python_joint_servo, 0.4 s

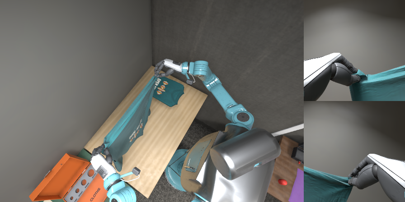R joints 69 40 -21 116 50 -77 55, 525 -190 721, 53 52 -67, 82 -10 57, 0, tips 12 35 125, 21 47 124, 2 52 125. L joints 137 71 -109 118 64 -40 78, 510 250 723, 57 -48 -67, -81 -16 -57, 0, tips 15 -40 125, 22 -51 126, 4 -45 125. Torso joints 500. Base. Camera 279 205 1385, 25 -34 -91, -83 -55 -2
right.servo_j([1.198, 0.704, -0.370, 2.022, 0.867, -1.347, 0.953])
right.gripper.move(0.000)
right.move_thumb(0.012, 0.035, 0.125)
right.move_index(0.021, 0.047, 0.124)
right.move_middle(0.002, 0.052, 0.125)
left.servo_j([2.389, 1.246, -1.894, 2.057, 1.115, -0.700, 1.368])
left.gripper.move(0.000)
left.move_thumb(0.015, -0.040, 0.125)
left.move_index(0.022, -0.051, 0.126)
left.move_middle(0.004, -0.045, 0.125)
torso.move(0.500)
base.move(0.000, 0.000, 0.000)

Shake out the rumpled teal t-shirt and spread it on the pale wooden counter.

right.servo_j([1.199, 0.705, -0.369, 2.022, 0.868, -1.347, 0.951])
right.move_thumb(0.021, 0.079, 0.100)
right.move_index(0.018, 0.021, 0.109)
right.move_middle(0.005, 0.037, 0.117)
left.servo_j([2.390, 1.248, -1.894, 2.057, 1.116, -0.700, 1.365])
left.move_thumb(0.021, -0.082, 0.099)
left.move_index(0.018, -0.022, 0.109)
left.move_middle(0.005, -0.033, 0.117)
